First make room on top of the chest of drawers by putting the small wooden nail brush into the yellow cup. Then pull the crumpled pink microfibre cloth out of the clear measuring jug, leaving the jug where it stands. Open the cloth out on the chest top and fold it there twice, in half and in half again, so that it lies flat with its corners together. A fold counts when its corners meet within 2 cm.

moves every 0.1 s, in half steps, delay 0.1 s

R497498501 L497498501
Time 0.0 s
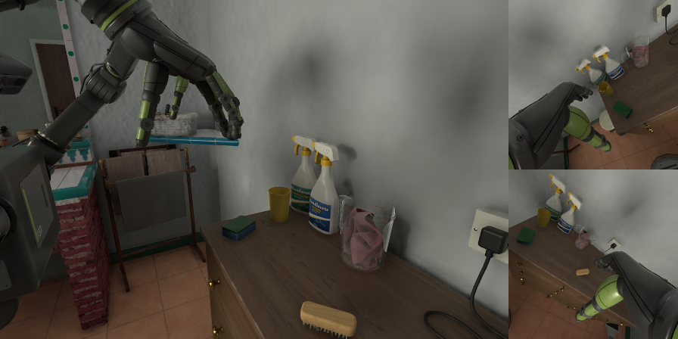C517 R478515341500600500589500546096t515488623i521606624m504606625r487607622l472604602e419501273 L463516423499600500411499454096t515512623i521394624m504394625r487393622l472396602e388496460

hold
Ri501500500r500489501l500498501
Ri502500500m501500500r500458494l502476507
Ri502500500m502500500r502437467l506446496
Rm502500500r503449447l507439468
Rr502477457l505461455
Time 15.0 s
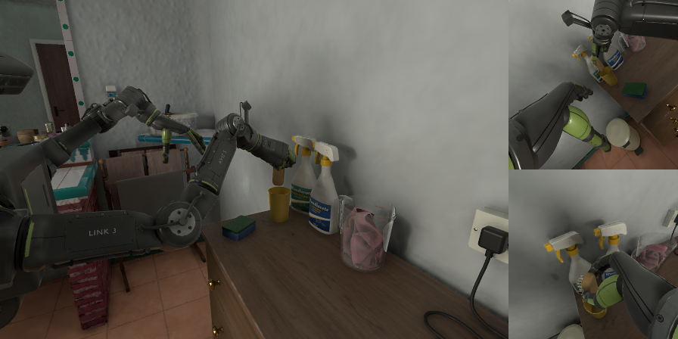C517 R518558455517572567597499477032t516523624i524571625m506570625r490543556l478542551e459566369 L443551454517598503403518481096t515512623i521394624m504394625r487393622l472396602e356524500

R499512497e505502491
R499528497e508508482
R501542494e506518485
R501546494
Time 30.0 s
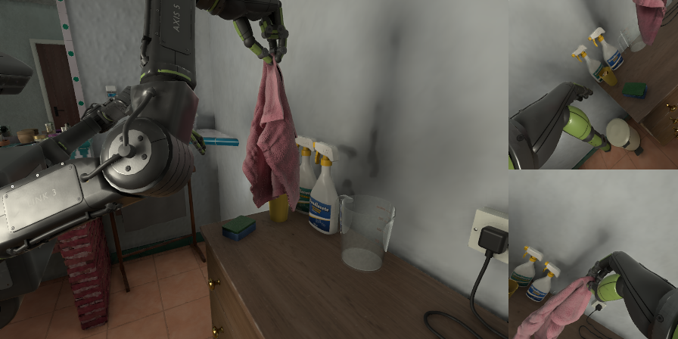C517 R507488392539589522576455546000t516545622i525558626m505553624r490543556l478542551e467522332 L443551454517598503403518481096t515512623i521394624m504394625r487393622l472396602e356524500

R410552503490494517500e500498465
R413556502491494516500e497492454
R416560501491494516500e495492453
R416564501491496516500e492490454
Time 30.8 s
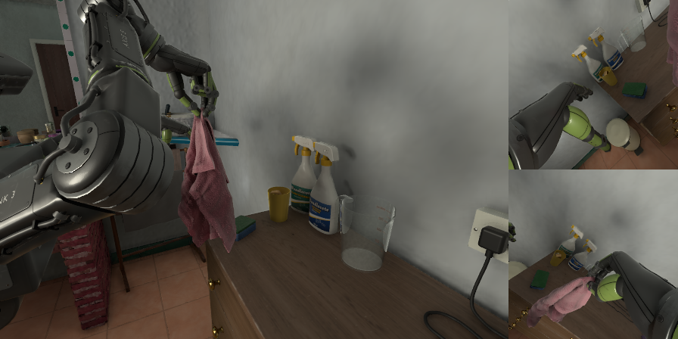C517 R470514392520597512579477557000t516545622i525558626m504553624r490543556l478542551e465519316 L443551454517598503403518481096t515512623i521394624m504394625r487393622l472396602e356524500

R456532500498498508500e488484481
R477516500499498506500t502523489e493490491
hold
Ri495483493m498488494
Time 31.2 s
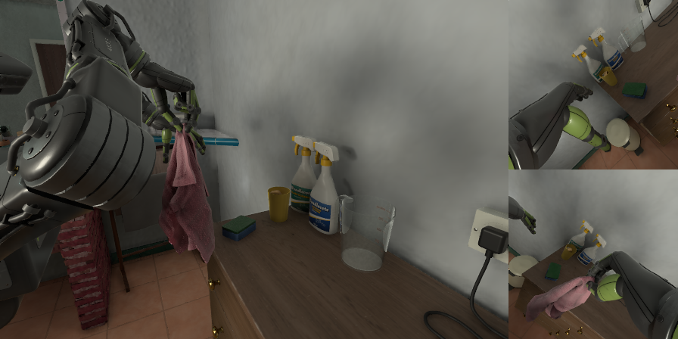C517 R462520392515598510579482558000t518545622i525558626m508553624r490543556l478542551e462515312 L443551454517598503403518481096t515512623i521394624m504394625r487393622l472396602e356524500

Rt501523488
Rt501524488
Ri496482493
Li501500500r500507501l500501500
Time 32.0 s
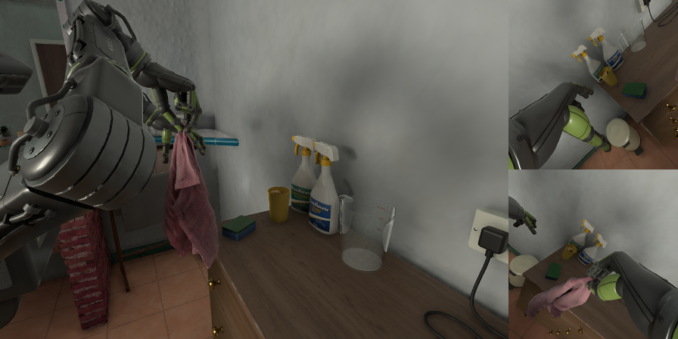C517 R462520392514598510579483558000t517545622i527557626m503551624r490543556l478542551e462515312 L443551454517598503403518481096t515512623i523395624m505394625r486444608l473432608e356524500

Lr502505472l503515461
Lr500501489l501500480
Lr500500495
Ll501500497
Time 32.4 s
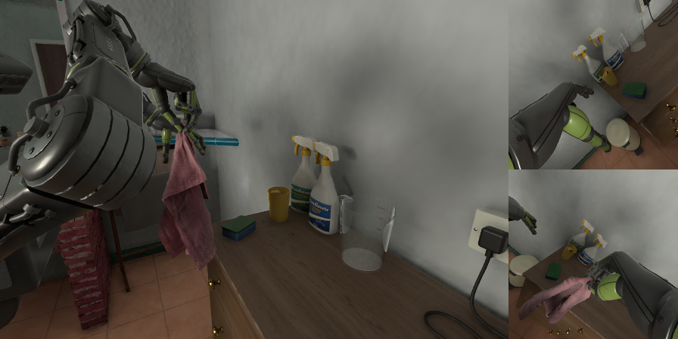C517 R462520392514598510579483558000t517545622i527557626m502550624r490543556l478542551e462515312 L443551454517598503403518481096t515512623i524395624m506394625r490460569l478461562e356524500

Lr500500498
Ll500500499
hold
hold
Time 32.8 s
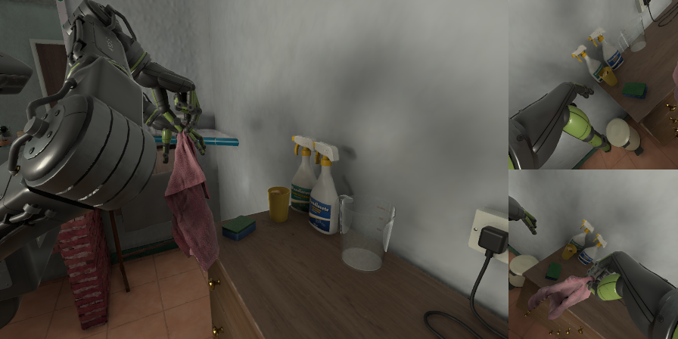C517 R462520393514598510579483558000t517545622i527557626m502550624r490543556l478542551e462515312 L443551454517598503403518481096t515512623i524395624m506394625r490460566l479461560e356524500

hold
hold
hold
hold
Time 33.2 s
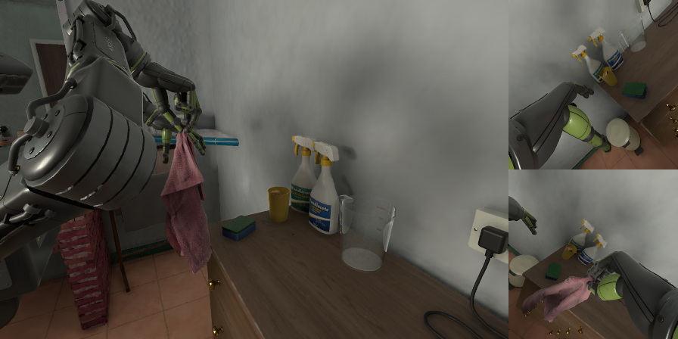C517 R462520393514598510579483558000t517545622i527557626m502550624r490543556l478542551e462515312 L443551454517598503403518481096t515512623i524395624m506394625r490460566l479461560e356524500

hold
hold
hold
hold
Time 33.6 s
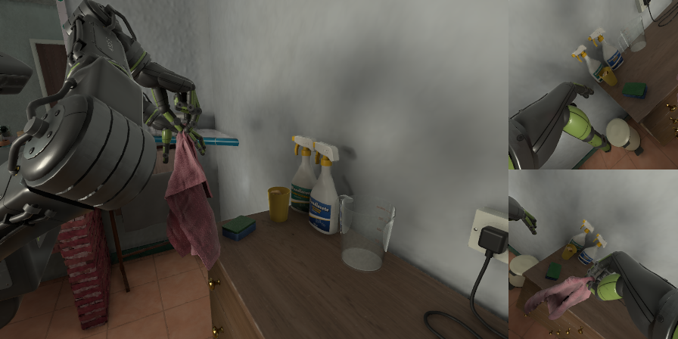C517 R462520392514598510579483558000t517545622i527557626m502550624r490543556l478542551e462515312 L443551454517598503403518481096t515512623i524395624m506394625r490460566l479461560e356524500

hold
hold
hold
hold
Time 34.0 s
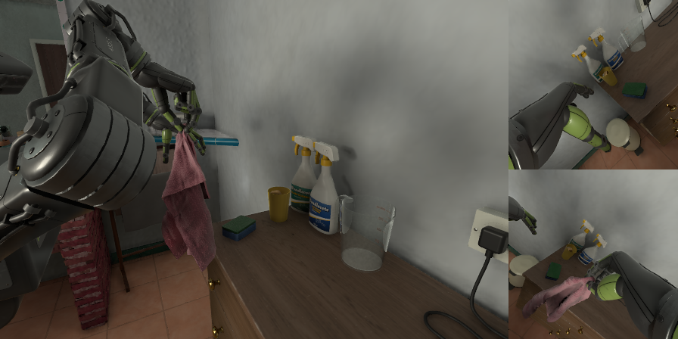C517 R462520392514598510579483558000t517545622i527557626m502550624r490543556l478542551e462515312 L443551454517598503403518481096t515512623i524395624m506394625r490460566l479461560e356524500

hold
hold
hold
hold
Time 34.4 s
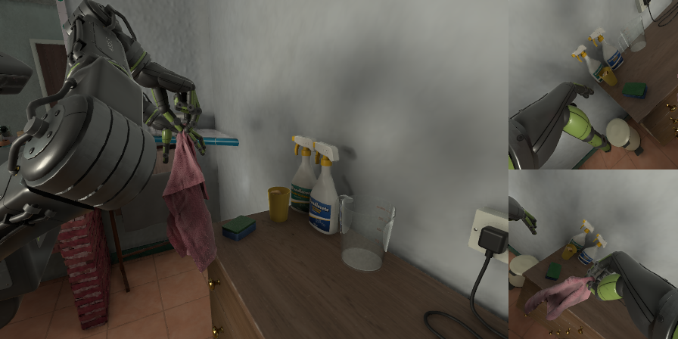C517 R462520392514598510579483558000t517545622i527557626m502550624r490543556l478542551e462515312 L443551454517598503403518481096t515512623i524395624m506394625r490460566l479461560e356524500

hold
hold
hold
hold
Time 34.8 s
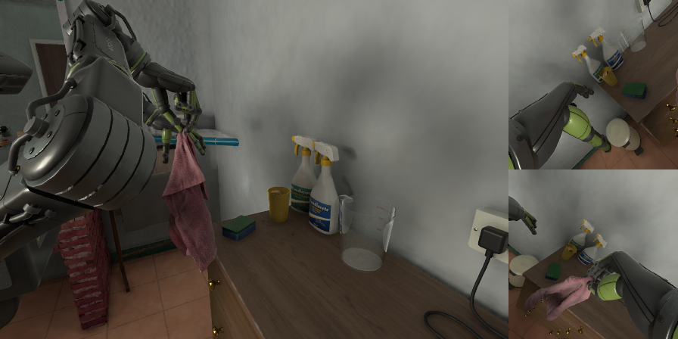C517 R462520392514598510579483558000t517545622i527557626m502550624r490543556l478542551e462515312 L443551454517598503403518481096t515512623i524395624m506394625r490460566l479461560e356524500

hold
hold
hold
hold
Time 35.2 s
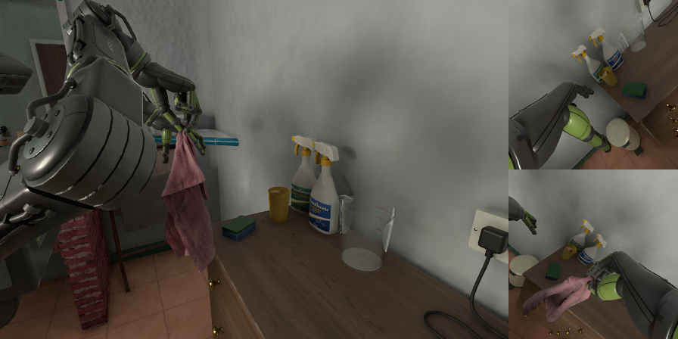C517 R462520392514598510579483558000t517545622i527557626m502550624r490543556l478542551e462515312 L443551454517598503403518481096t515512623i524395624m506394625r490460566l479461560e356524500

hold
hold
hold
hold
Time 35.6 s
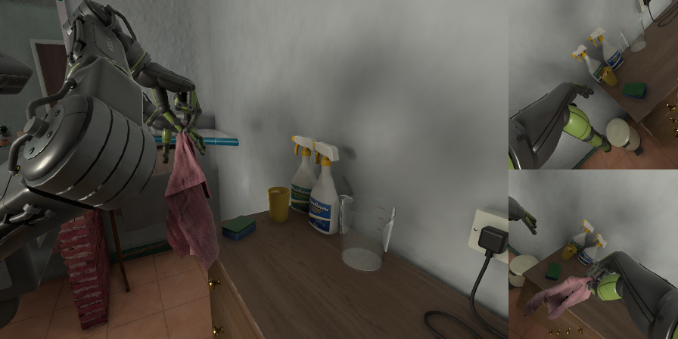C517 R462520392514598510579483558000t517545622i527557626m502550624r490543556l478542551e462515312 L443551454517598503403518481096t515512623i524395624m506394625r490460566l479461560e356524500

hold
hold
hold
hold
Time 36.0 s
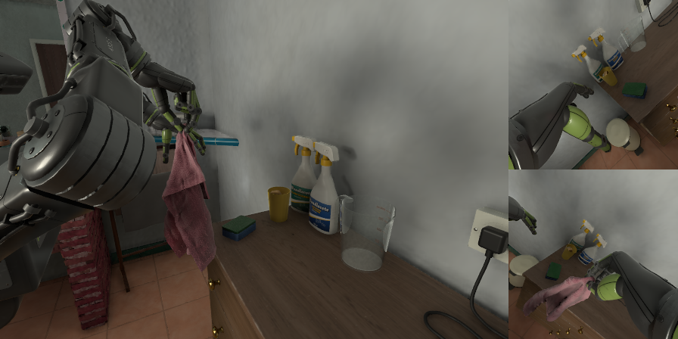C517 R462520392514598510579483558000t517545622i527557626m502550624r490543556l478542551e462515312 L443551454517598503403518481096t515512623i524395624m506394625r490460566l479461560e356524500

hold
hold
hold
hold
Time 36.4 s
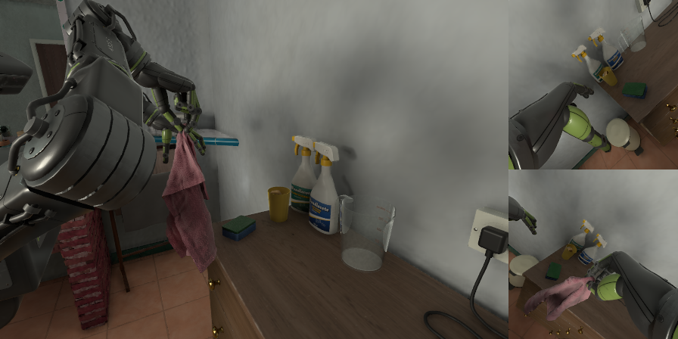C517 R462520392514598510579483558000t517545622i527557626m502550624r490543556l478542551e462515312 L443551454517598503403518481096t515512623i524395624m506394625r490460566l479461560e356524500

hold
hold
hold
hold
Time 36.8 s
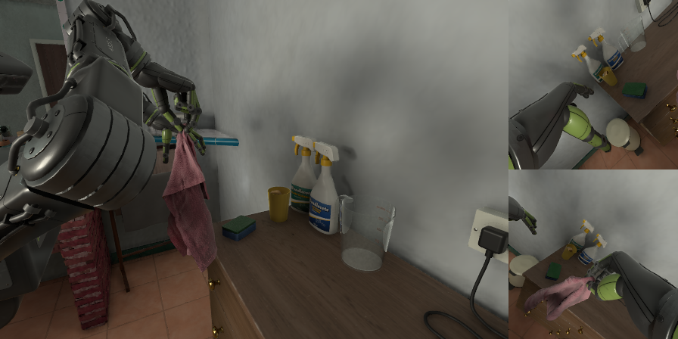C517 R462520392514598510579483558000t517545622i527557626m502550624r490543556l478542551e462515312 L443551454517598503403518481096t515512623i524395624m506394625r490460566l479461560e356524500

hold
hold
hold
hold
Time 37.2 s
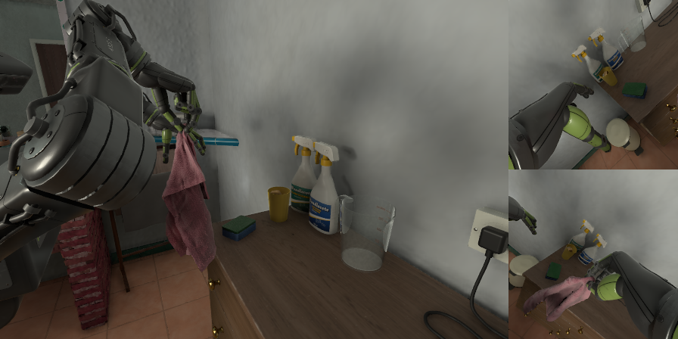C517 R462520392514598510579483558000t517545622i527557626m502550624r490543556l478542551e462515312 L443551454517598503403518481096t515512623i524395624m506394625r490460566l479461560e356524500

hold
hold
hold
hold
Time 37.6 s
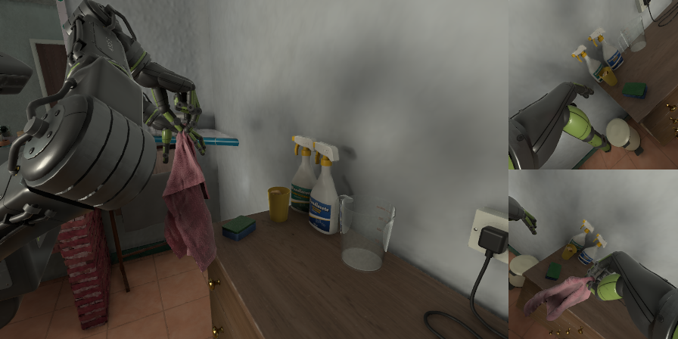C517 R462520392514598510579483558000t517545622i527557626m502550624r490543556l478542551e462515312 L443551454517598503403518481096t515512623i524395624m506394625r490460566l479461560e356524500

hold
hold
hold
hold
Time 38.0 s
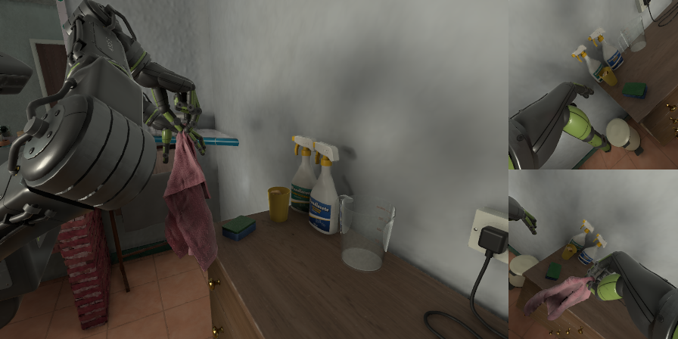C517 R462520392514598510579483558000t517545622i527557626m502550624r490543556l478542551e462515312 L443551454517598503403518481096t515512623i524395624m506394625r490460566l479461560e356524500

hold
hold
hold
hold
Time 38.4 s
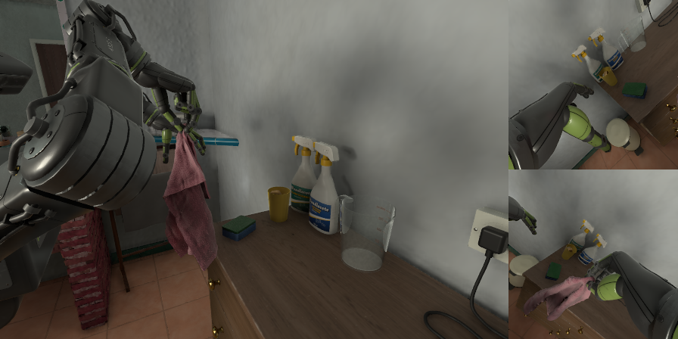C517 R462520392514598510579483558000t517545622i527557626m502550624r490543556l478542551e462515312 L443551454517598503403518481096t515512623i524395624m506394625r490460566l479461560e356524500

hold
hold
hold
hold
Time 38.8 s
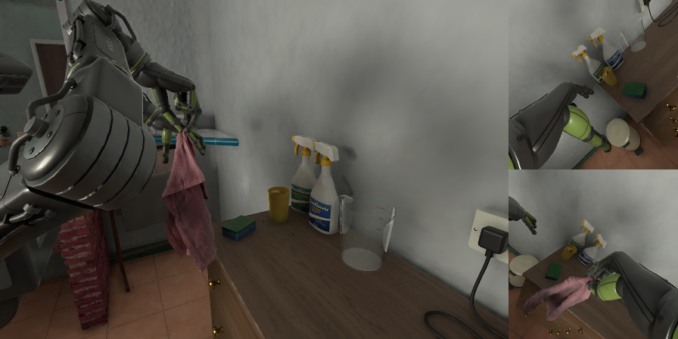C517 R462520392514598510579483558000t517545622i527557626m502550624r490543556l478542551e462515312 L443551454517598503403518481096t515512623i524395624m506394625r490460566l479461560e356524500

hold
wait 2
R507504483500496500500e495504474 L503504488500504500500t500497501i500503501m500502500
R518512466500492500500e491514448 L509510477500508500500t500491502i500507502m500505500r500500498l500500498
R530518448500488500500e493534433 L512514472500508500500t500497501i500504501m500502500r500500499l500500499
